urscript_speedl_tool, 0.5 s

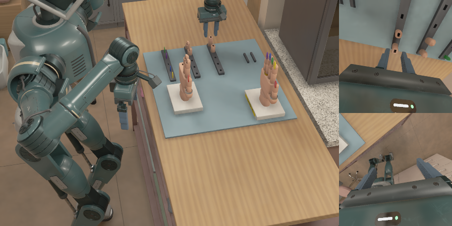R -117 996 1013, 0 100 0, -15 0 -99, 110. L 169 1250 1733, 0 100 0, -98 0 -20, 32. Base. Camera 2215, 0 70 71, 100 0 0

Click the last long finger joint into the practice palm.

speedl(in_tool([0.000, 0.000, 0.000, 0.00, 0.00, 0.00]), a=5) # right
rq_move(0) # right
speedl(in_tool([0.003, -0.003, 0.050, 0.01, 0.01, 0.00]), a=5) # left
rq_move(182) # left
set_base([0.000, 0.000, 0.000])
